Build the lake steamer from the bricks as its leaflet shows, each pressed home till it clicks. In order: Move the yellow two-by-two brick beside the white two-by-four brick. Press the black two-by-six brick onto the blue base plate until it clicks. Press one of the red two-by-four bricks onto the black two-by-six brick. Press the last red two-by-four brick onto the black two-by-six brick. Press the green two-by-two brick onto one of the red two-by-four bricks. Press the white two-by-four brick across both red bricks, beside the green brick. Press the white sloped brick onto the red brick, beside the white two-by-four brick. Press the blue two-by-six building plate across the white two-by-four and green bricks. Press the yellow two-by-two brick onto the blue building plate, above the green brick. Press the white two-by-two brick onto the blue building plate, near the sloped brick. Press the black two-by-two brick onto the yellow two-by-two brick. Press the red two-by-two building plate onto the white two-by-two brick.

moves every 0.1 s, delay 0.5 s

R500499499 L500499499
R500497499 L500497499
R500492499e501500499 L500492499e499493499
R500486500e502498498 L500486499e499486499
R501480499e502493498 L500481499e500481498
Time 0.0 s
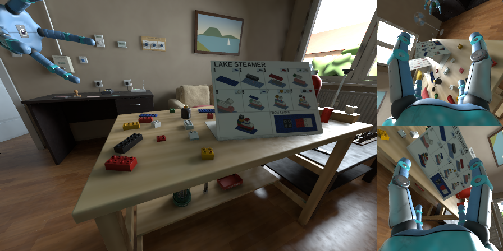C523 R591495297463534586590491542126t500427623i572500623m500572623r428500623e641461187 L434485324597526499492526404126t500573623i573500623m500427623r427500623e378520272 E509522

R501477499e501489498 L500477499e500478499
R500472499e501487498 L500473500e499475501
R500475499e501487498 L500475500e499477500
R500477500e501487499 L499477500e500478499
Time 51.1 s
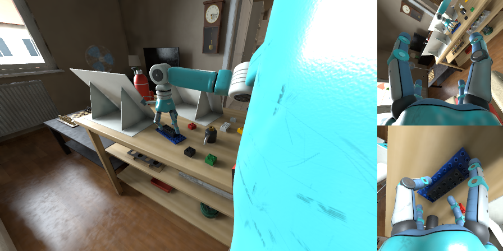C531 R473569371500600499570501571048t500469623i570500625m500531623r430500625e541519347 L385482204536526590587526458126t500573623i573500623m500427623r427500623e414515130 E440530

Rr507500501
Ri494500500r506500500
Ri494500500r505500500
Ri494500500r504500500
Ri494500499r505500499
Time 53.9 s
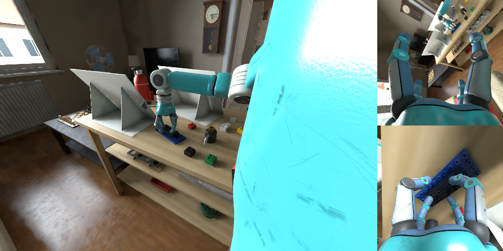C531 R472573372499600499570501571048t500469623i530500622m500531623r469500622e541520346 L385482204536526590587526458126t500573623i573500623m500427623r427500623e414515130 E440530

R504505500r502500503
R504497500499500500500
R503491500i504500503r495500502
R502486500i504500502r491500502
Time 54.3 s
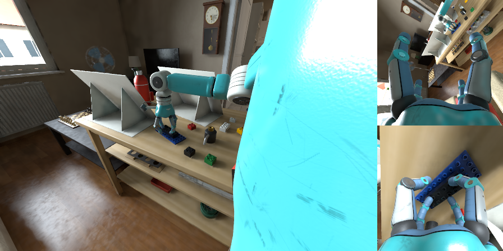C531 R471574373499600500570501571049t500469623i529500621m500532623r468500621e539521347 L385483203536525590587527458126t500573623i573500623m500427623r427500623e414515131 E440530

R500482500i499500501r495500500
R500486500i498500499r499500500
Rr502500499
Ri498500499
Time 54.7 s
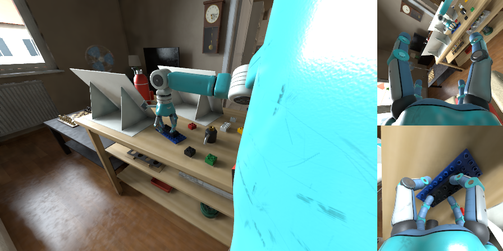C531 R473573371500600499570501571049t500469623i534500623m500531623r470500623e541520346 L385482204536526590587526458126t500573623i573500623m500427623r427500623e414515130 E440530

hold
Rr501500500
R504503503
R508509508
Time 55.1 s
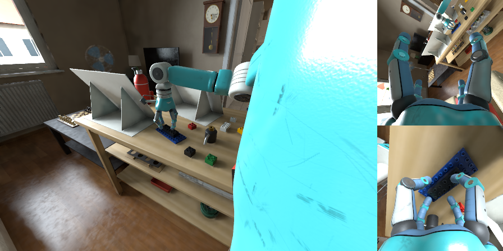C531 R473567371500600499570501571048t500469623i535500624m500531623r465500624e541519347 L385482204536526590587526458126t500573623i573500623m500427623r427500623e414514130 E440530

R508511508
R504511503
R501512500
R500514499
R502517500r495500501
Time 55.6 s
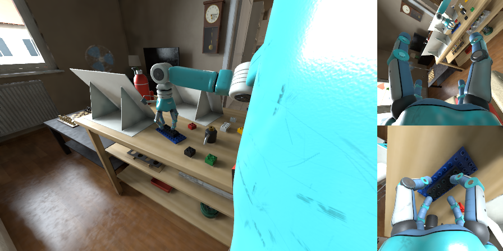C531 R474569373499600499570501571048t500469623i534500623m500531623r467500623e542519347 L385482204536526590587526458126t500573623i573500623m500427623r427500623e414514130 E440530

R503522499i504500502r494500502
R503522498i505500503
Ri505500503r499500503
R502514497r502500503
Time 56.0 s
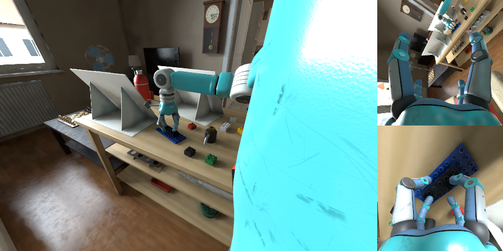C531 R474573374499600499570502571048t500469623i531500622m500531623r469500622e542520347 L385482204536526590587526458126t500573623i573500623m500427623r427500623e414515130 E440530

R502504497r505500502
R502496497
R501489498i503500502r496500502
R500483499
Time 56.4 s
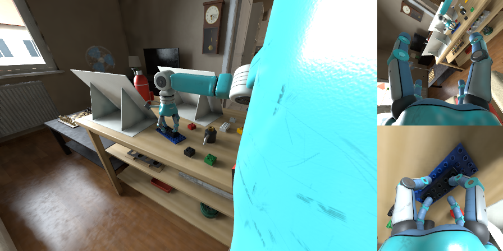C531 R474574376498600500570501571048t500469623i530500621m500531623r468500620e541521347 L385483203536525590587527458126t500573623i573500623m500427623r427500623e414515130 E440530

R500481500i499500500r496500501
R500486500
Ri499500499
hold
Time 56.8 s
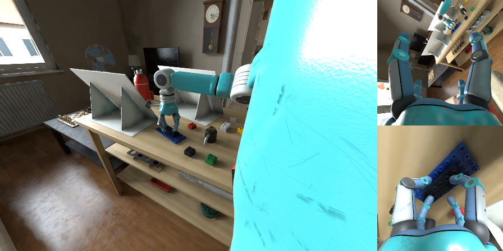C531 R475572374499600499570501571048t500469623i534500624m500531623r471500623e543520346 L385482204536526590587526458126t500573623i573500623m500427623r427500623e414514129 E440530

hold
R501487500i536500500r464500500e502493504
R503475500500499500500i558500489r442500489
R514467502500491500500i557500485
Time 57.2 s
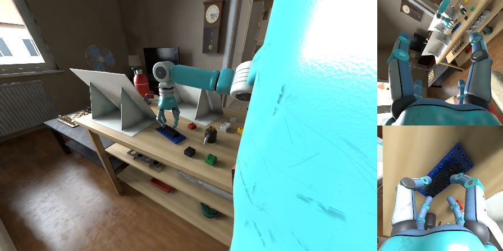C531 R475567374499600499570501571048t500469623i534500624m500531623r467500624e543518347 L385482204536526590587526458126t500573623i573500623m500427623r427500623e414514130 E440530

R527468503500482500500i536500484
R540477506500476500500i513500492r486500491
R548487507500473500500i505500496r491500493
R550494507500472500500i503500497
